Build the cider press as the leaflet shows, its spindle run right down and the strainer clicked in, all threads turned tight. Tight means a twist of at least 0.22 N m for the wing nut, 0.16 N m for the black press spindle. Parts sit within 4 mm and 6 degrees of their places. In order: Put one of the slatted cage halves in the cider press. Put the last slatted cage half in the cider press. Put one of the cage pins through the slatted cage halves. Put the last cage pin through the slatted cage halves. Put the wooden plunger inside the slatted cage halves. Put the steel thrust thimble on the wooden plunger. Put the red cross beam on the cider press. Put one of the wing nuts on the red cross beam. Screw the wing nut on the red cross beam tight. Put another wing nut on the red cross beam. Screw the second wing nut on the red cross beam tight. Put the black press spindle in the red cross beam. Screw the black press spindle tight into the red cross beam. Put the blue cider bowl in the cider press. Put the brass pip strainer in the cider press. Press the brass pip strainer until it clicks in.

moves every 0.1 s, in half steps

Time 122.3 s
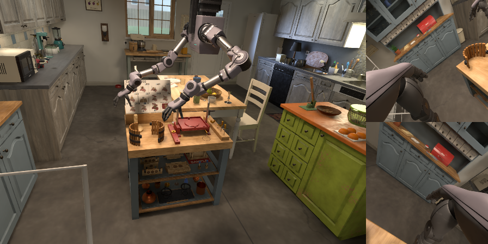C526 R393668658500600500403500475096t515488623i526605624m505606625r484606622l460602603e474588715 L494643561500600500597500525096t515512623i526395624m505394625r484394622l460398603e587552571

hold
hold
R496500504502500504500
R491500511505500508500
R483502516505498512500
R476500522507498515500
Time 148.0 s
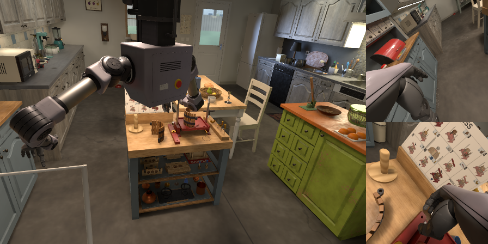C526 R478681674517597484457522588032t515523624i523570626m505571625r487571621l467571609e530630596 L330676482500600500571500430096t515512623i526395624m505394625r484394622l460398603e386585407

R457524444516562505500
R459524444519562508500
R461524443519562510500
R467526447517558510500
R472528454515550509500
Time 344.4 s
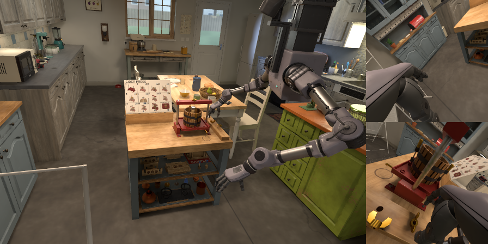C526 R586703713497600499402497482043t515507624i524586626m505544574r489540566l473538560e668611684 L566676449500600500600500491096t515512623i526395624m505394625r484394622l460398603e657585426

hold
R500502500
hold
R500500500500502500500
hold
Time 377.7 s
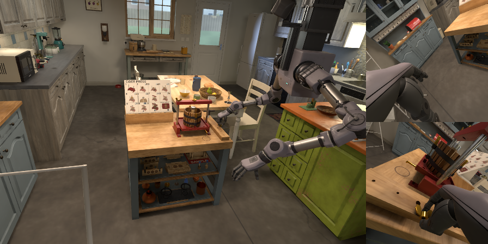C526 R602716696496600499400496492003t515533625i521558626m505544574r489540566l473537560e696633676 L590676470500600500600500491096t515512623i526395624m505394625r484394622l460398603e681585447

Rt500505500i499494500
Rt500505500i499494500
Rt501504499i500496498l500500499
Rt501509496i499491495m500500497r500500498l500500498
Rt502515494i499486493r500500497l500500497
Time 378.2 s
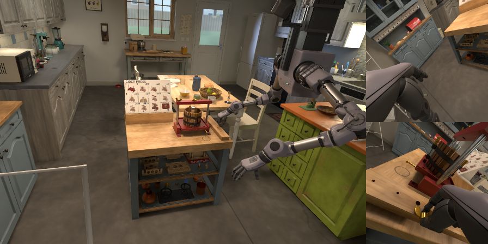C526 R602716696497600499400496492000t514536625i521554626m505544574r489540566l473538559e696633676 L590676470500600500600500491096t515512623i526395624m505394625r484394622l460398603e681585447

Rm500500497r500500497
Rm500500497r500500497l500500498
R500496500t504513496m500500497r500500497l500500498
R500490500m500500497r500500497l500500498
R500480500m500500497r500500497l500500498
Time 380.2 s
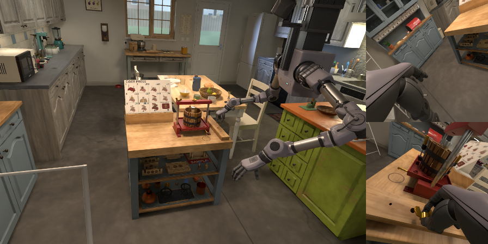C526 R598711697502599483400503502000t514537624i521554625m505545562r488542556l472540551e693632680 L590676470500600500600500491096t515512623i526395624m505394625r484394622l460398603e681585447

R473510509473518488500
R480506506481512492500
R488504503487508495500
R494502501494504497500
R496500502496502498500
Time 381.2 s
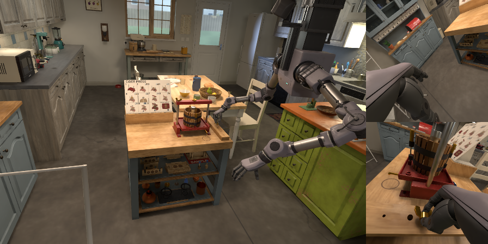C526 R594712697506595469401510510000t515537624i521554625m505545562r488542556l472540551e683632682 L590676470500600500600500491096t515512623i526395624m505394625r484394622l460398603e681585447

R500502500
R500504500
R500506500498500502500
R500508500498498504500
R502512500500498504500
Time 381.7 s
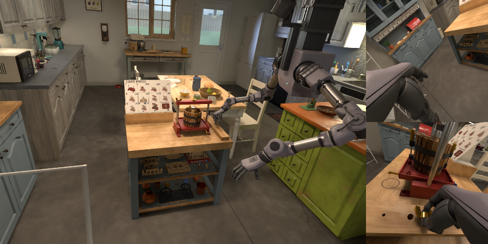C526 R594714697505595468401508509000t515537624i521554625m505545562r488542556l472541551e683632682 L590676470500600500600500491096t515512623i526395624m505394625r484394622l460398603e681585447

R502512500500498504500
R500512500
R500508502
R500504500
hold
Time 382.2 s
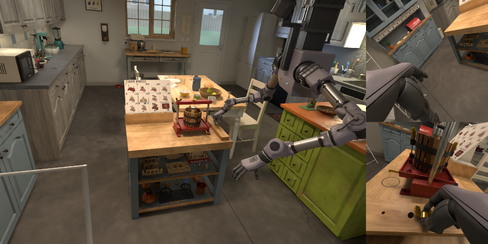C526 R594716697503595468401506508000t515537624i521554625m505545562r488542556l472541551e682632681 L590676470500600500600500491096t515512623i526395624m505394625r484394622l460398603e681585447

hold
hold
R500500500
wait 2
R500502500t502507498i500493497
Rt499500500i500499500
Rt500499500i500501500
hold
Rt501500500i500501500
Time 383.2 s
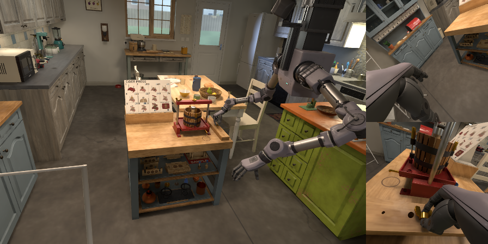C526 R594716697503595469401506508000t514535624i521555625m505545562r488542556l472541551e682632681 L590676470500600500600500491096t515512623i526395624m505394625r484394622l460398603e681585447

Rt501499500i500501500
Rt501495500i501506500m500500501
Rt501490500i501512500m500499505r500498505l500498504
Rm500499506r500499505l500499504
Rt500496500i501505500m500500506r500500506l500499504
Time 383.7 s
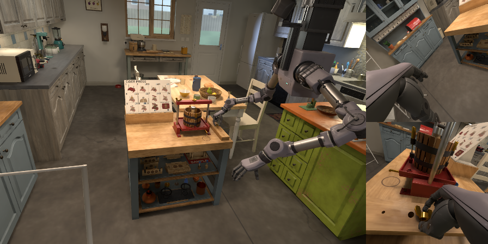C526 R594717697503595469401506508014t516526624i522566625m505544568r488541560l473539555e682632681 L590676470500600500600500491096t515512623i526395624m505394625r484394622l460398603e681585447

Rt499501500m500500506r500499505l500499504
Ri500499500m500499505r500499505l500499504
Rt500501500l500499503
Rm500500502
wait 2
R500496500
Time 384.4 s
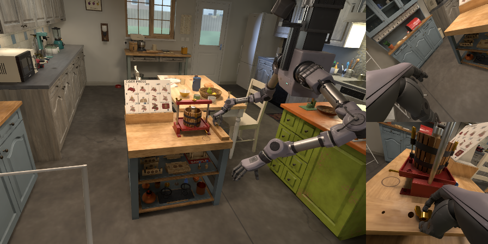C526 R594717697503595469401506508012t515527624i522565625m505544574r489540566l473538559e682632681 L590676470500600500600500491096t515512623i526395624m505394625r484394622l460398603e681585447

R500490500
R500480500
R500470500
R498464500
R500468500
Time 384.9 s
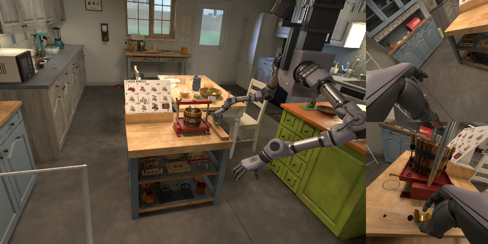C526 R594711697503595469401506508012t515527624i522565625m505544574r489540566l473538559e685631683 L590676470500600500600500491096t515512623i526395624m505394625r484394622l460398603e681585447

R500480500
R500490500
R500496500
hold
hold
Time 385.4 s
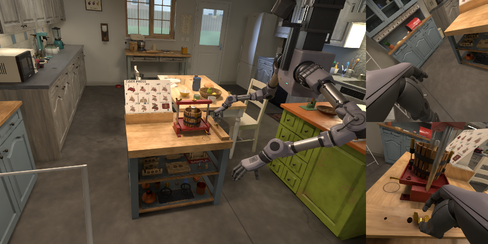C526 R594708697503595469401506508012t515527624i522565625m505544574r489540566l473538559e687630685 L590676470500600500600500491096t515512623i526395624m505394625r484394622l460398603e681585447

hold
R498500500500502498500
R496500498503504494500t500504499i499496499m500500499r500500499
R493502495509506487500t500501500i500499500m500499500r500499500
R489504491512510483500t500502500i500499500m500499500
R487502491516516478500t501506499i500494499m500500498r500500499l500500499
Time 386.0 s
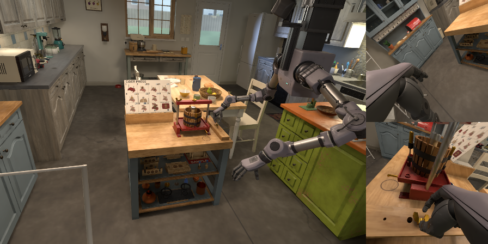C526 R593708697510596473402514513009t515529624i522564625m505543574r489540566l473538559e684632681 L590676470500600500600500491096t515512623i526395624m505394625r484394622l460398603e681585447

R487502491520522476500t500499500i500501500m500501500r500501500l500500501
R487502489524528478500i500502501
R489500489526532478500t499497501m500500501r500500501l500500501
R491498489526534480500
R491498489528536481500
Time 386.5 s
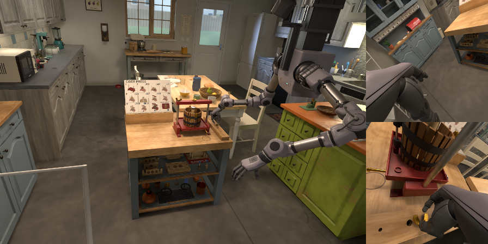C526 R590708695525596488414527542010t515529624i522564626m505544574r489540566l473538560e676639666 L590676470500600500600500491096t515512623i526395624m505394625r484394622l460398603e681585447

R493496487531538483500
R495494484533540485500
R497492484533536487500
R497492486531532489500
R497492488527524491500
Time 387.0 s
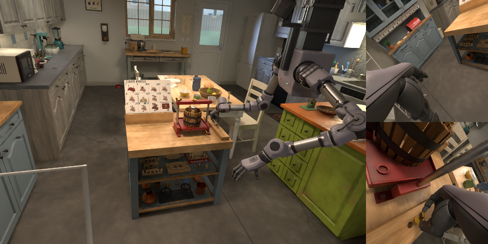C526 R590706692535594504436521574010t515529624i522564626m505544574r489540566l473538560e666642650 L590676470500600500600500491096t515512623i526395624m505394625r484394622l460398603e681585447

R499494492522518494500
R501498494512510497500
R502500498508506497500
hold
hold
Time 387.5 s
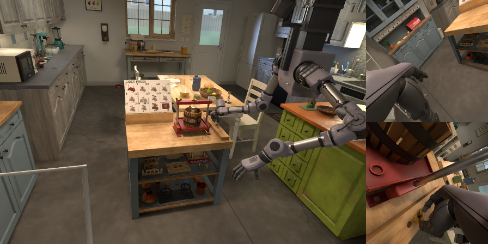C526 R590705691539591511445513582010t515529624i522564626m505544574r489540566l473538560e662642645 L590676470500600500600500491096t515512623i526395624m505394625r484394622l460398603e681585447

hold
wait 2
R502502500
R504508500
R508520501
R512530503
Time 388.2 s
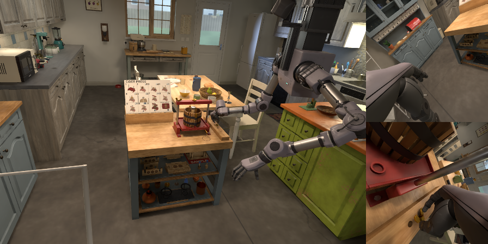C526 R590707691539591511445514582010t515529624i522564626m505544574r489540566l473538560e662642645 L590676470500600500600500491096t515512623i526395624m505394625r484394622l460398603e681585447

R514532505
R512528503
R508522501
R506514501
R504506502
